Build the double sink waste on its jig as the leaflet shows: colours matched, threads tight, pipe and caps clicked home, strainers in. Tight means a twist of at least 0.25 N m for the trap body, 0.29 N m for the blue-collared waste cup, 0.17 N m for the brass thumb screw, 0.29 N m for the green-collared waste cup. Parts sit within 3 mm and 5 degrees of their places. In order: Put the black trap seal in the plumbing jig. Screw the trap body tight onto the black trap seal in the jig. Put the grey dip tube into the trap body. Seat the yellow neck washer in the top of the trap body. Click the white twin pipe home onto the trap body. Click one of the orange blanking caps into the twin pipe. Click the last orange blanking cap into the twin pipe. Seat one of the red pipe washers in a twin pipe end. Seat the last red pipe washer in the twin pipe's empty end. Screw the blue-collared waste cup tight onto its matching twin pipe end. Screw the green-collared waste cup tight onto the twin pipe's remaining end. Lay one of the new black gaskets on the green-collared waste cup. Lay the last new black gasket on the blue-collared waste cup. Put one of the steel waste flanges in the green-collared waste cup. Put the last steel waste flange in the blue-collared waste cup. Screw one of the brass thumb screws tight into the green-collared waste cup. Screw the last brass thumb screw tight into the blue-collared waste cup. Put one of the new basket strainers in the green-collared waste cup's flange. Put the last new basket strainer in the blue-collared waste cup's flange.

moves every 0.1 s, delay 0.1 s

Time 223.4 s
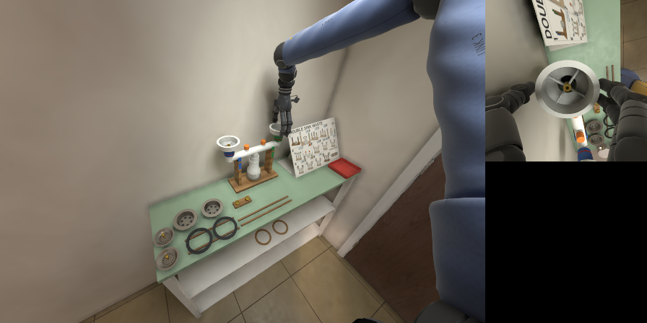C538 R550600451500600499538499408110t500433676i515566678m485566678e593478351 E492538

R498498498500453499500e498505504
R497498498501453499500e498504504
R498498497500453500500e499504503
R499498497500453500500e499504503
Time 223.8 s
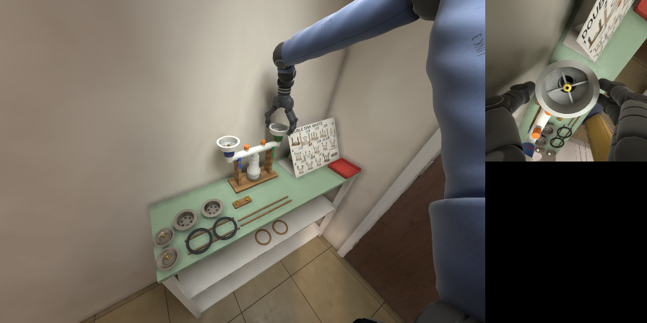C538 R549600450501600500590499455110t500433676i515566678m485566678e593478351 E492538

R500498498500453500500e499503502
R500499498501454500500e499504503
R499498498501468500500
hold
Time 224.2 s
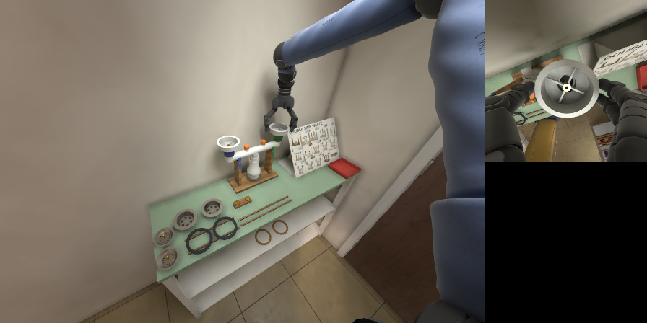C538 R549600450500600500598500522110t500433676i515566678m485566678e593477350 E492538

R498498499500498500500e498506506
Re498507506
hold
hold
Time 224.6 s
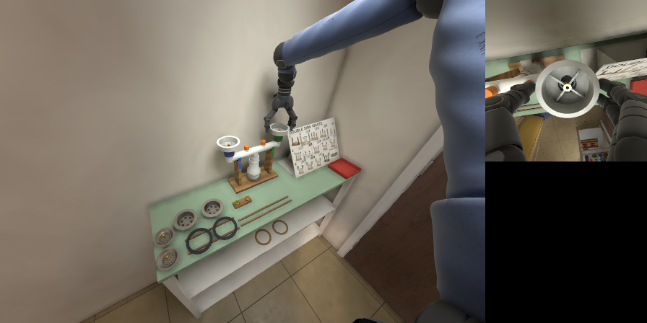C538 R549600450500600500596500527110t500433676i515566678m485566678e593477350 E492538

hold
Rt500505500i500495500m500494500e500508506
R500498499500501500500e501511508
R500499499i500495500m500494500e501510507
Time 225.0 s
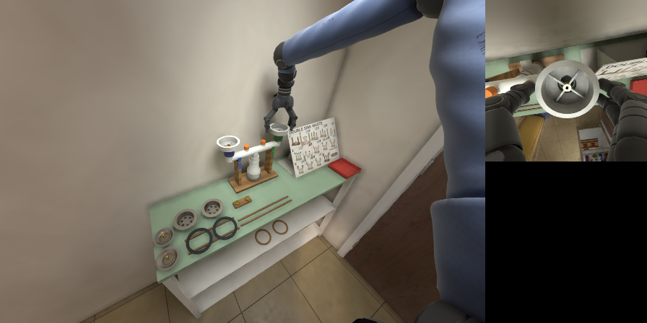C538 R549600450500600500596500527106t500435676i515564678m485563678e594478351 E492538

R500499499500501500500t500502500i500495500m500494500e498507506
Rt500497500i500495500m500494500
R498498498500503500500i500495500m500499500
R498498498500517500500t500502500i500498500m500497500
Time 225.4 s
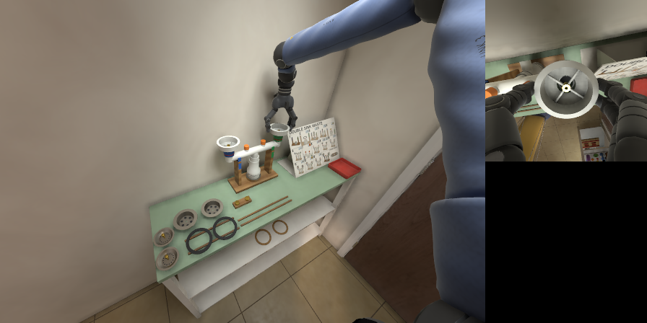C538 R549600450500600500597500525101t500436676i515559678m485559678e595479351 E492538

R499498499500532500500t500510501i500493501m500492501
R499498499500542500500t500517500i500488500m500487500
R499499499500548500500t500517500i500486500m500486500
R499498499499551500500t500517499i500485499m500484499
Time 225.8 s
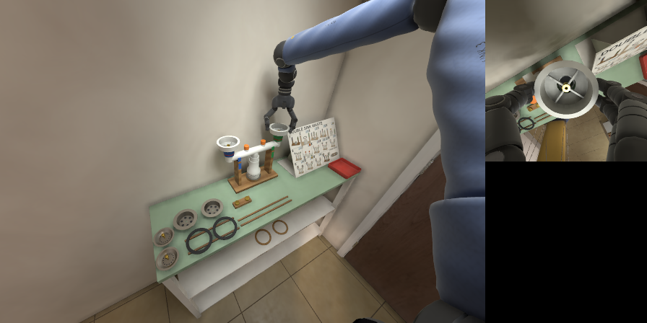C538 R549600450500600500597500476097t500439677i515558678m485558678e599485353 E492538

R499498499499551500500
R499498500500551500500m500485500e504517508
R499498499500551499500
R499497499499551499500
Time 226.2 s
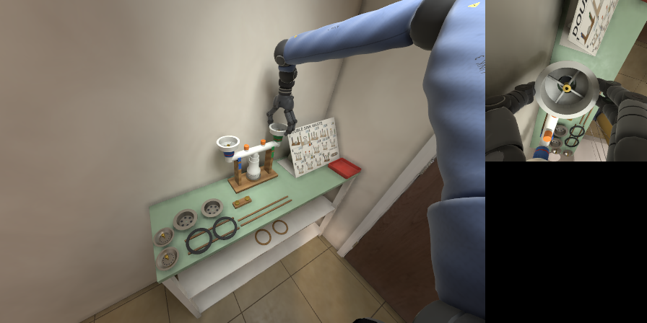C538 R550600450499600500552500415095t500439676i515557678m485557678e603492355 E492538

R499498500499550500500
R500498500500549500500e503514506
R500497499499548500500
R500497499499548500500
